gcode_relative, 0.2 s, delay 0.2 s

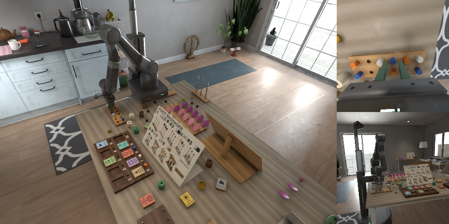R 87 -367 65, 0 0 -100, -100 -3 0, 32. Base. Camera 1301 -629 1042, -63 42 -65, 53 84 3

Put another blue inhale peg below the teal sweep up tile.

G91 G1 X0.0 Y-0.6 Z-12.1
